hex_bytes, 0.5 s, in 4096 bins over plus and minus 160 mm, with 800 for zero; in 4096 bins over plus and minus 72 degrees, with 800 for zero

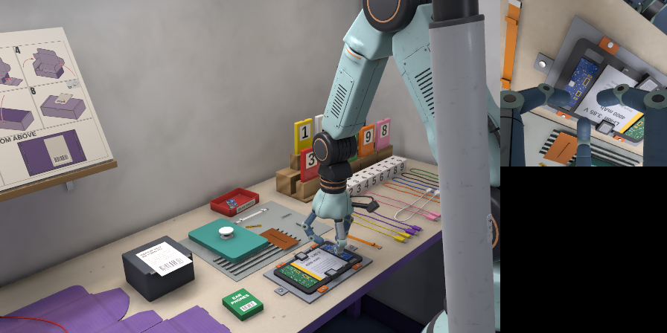R 164 589 948, -1 100 1, -75 0 -66, 36, tips 0 -26 132, 22 13 133, -22 13 132. Base. Camera 1426, -2 37 93, 100 5 0

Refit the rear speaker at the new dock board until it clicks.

66EA8E7FE80478D7F0BDC800800800800800800800800800800800800
